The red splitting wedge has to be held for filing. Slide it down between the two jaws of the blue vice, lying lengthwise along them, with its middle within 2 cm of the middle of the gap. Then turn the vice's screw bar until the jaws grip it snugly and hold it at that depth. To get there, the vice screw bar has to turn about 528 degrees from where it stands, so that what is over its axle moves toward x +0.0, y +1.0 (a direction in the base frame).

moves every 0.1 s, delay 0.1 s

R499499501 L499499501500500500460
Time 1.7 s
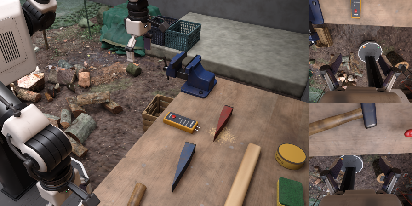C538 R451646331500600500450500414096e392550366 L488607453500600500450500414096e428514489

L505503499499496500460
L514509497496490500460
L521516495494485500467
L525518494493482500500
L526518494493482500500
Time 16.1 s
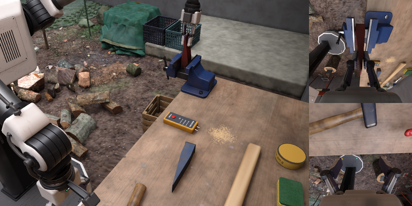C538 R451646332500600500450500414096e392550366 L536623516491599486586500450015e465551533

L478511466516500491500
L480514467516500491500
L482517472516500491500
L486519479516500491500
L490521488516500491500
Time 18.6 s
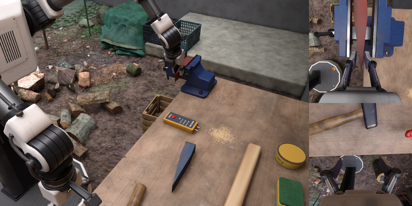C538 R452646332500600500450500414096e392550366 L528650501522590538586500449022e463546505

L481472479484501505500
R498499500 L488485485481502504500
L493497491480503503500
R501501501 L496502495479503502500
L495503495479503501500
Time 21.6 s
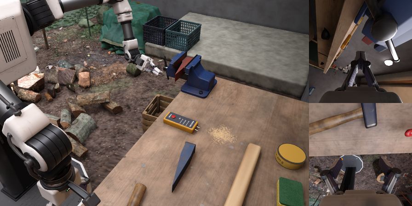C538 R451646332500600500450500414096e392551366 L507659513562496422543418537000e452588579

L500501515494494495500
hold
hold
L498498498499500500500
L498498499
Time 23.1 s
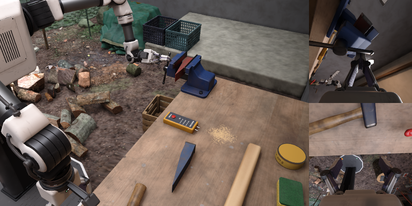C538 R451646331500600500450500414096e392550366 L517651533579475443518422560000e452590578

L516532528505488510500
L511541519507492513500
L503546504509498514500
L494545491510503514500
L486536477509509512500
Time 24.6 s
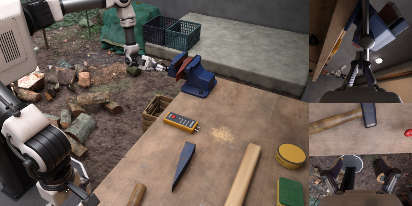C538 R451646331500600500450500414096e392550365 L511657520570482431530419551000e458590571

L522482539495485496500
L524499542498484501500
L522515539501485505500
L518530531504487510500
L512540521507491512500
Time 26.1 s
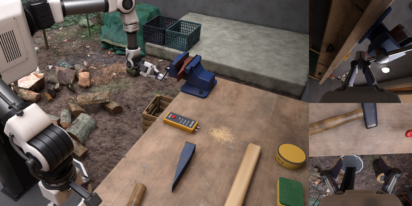C538 R452646332500600500450500414096e392551365 L512672520570500428541419541000e463594564

L496472495494502493500
L499478499495501495500
R498499500 L499485500497500496500
hold
L498492499
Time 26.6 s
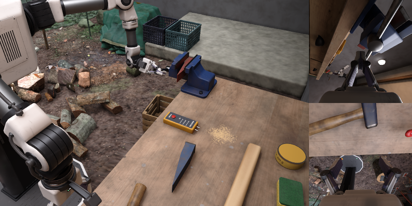C538 R451646332500600500450500414096e392550366 L511663518568489427536418545000e460591567

R497499499
hold
hold
L494503500501501502500
L488511502503501504500
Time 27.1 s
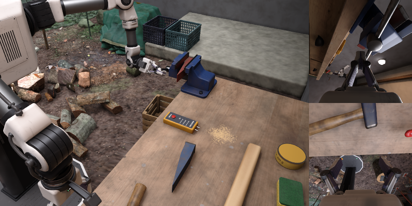C538 R451646332500600500450500414096e392550365 L511663518567489427536418545000e460591568

L478512505503500504500
L470508507502500502500
L468502507
L468498506501500500540
L471496504500501500540
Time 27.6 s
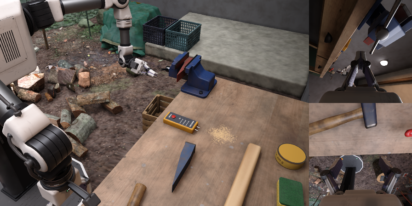C538 R451646332500600500450500414096e392551366 L499666520568494427539418542000e455593575

L474497503500501500540
L484498502500501500540
L493498500500501500540
L498499500500500500540
L499499500500500500534
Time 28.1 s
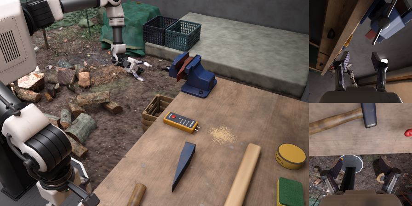C538 R451646331500600500450500414096e392551365 L491666521567494426540418542073e445594585

hold
hold
hold
hold
hold
L500498500
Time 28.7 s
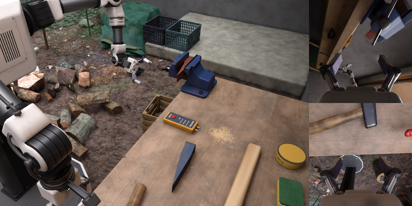C538 R451646332500600500450500414096e392551366 L491666521567494426540419542096e445594585

hold
hold
hold
hold
hold
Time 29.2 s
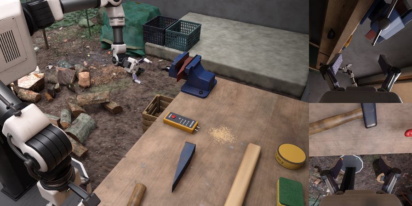C538 R451646331500600500450500414096e392551365 L492666521567494426540419542096e446594585

hold
hold
hold
hold
hold
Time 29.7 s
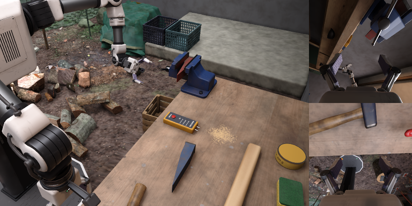C538 R451646331500600500450500414096e392551365 L492666521567494426540419542096e446594585

done
